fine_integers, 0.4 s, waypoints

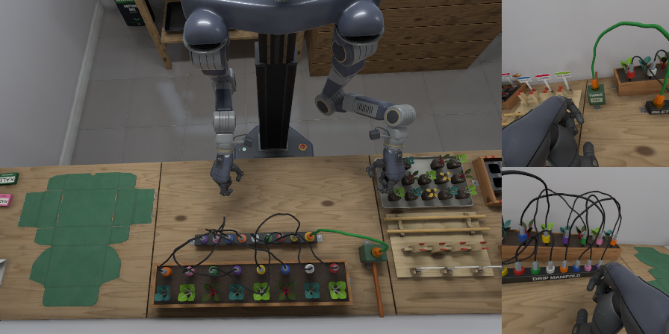R 402 -163 127, 28 32 -90, 85 -52 8, 19, tips 17 23 106, 17 71 107, 6 44 74, -10 40 66, -21 39 59. L 412 304 147, 22 -38 -90, -93 -37 -7, 19, tips 17 -23 107, 17 -71 107, 7 -43 74, -10 -40 66, -21 -39 60. Base. Camera 734 -61 1143, -37 -4 -93, 2 100 -5
40206,-16311,12740,-25487,-14592,-6261,1946,1685,2286,10604,1679,7092,10730,629,4372,7414,-985,3995,6583,-2137,3915,5947,41207,30416,14716,23800,-16325,6012,1924,1660,-2297,10657,1694,-7114,10747,653,-4328,7384,-963,-4042,6580,-2093,-3934,5977,0,0,0

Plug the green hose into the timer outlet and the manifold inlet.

36936,-22958,12768,-23674,-18167,-3987,2005,1688,2279,10606,1722,7170,10730,630,4398,7412,-989,3986,6581,-2115,3918,5934,37264,29772,13636,22526,-19119,3917,1915,1651,-2317,10657,1689,-7174,10721,652,-4398,7318,-967,-4022,6530,-2070,-3933,5989,11,6,1
